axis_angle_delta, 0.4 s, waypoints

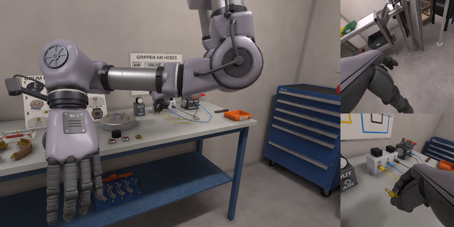R 216 -402 942, 28 -29 -92, -61 -79 6, 8, tips 15 34 124, 21 58 125, 5 56 125, -12 42 57, -27 39 51. L 285 451 1049, 21 0 -98, 58 -80 13, 96, tips 15 12 123, 26 -105 124, 5 -106 125, -16 -106 122, -40 -102 103. Base. Camera 79 724 1281, 5 -95 -30, -100 -6 3

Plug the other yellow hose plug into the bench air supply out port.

right position: 7.3 -3.7 -1.6; rotation: 0.64 0.32 -0.70 22.9; gripper: 0.0; thumb: 0.3 2.5 -1.0; index: -0.1 -1.2 -0.5; middle: 0.0 -1.2 -0.6; ring: 0.0 0.1 -0.1; little: 0.0 0.0 0.0
left position: 0.0 -0.1 0.0
base: 0.0 0.0 0.0
